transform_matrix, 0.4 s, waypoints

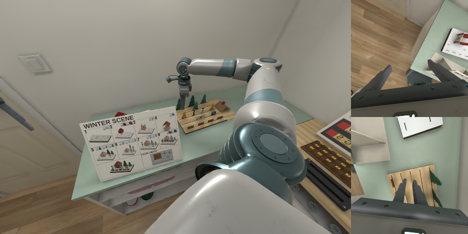R 490 -536 141, 1 1 -100, 70 -71 0, 22. L 684 160 309, -1 0 -100, 9 -100 -1, 128. Base. Head -47 44. Camera 111 -62 634, 49 -53 -70, -73 -68 0
right matrix: 0.709 0.705 0.006 0.490 0.705 -0.709 0.005 -0.536 0.008 0.001 -1.000 0.141; gripper: 0.022
left matrix: 0.996 0.088 -0.005 0.684 0.088 -0.996 0.005 0.160 -0.005 -0.005 -1.000 0.309; gripper: 0.128
base: 0.000 0.000 0.000
head: -0.822 0.769

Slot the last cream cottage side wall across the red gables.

right matrix: 0.423 0.906 0.005 0.392 0.906 -0.423 0.000 -0.640 0.002 0.005 -1.000 0.108
left matrix: 0.996 0.088 -0.005 0.684 0.088 -0.996 0.005 0.160 -0.004 -0.006 -1.000 0.308
head: -0.819 0.769
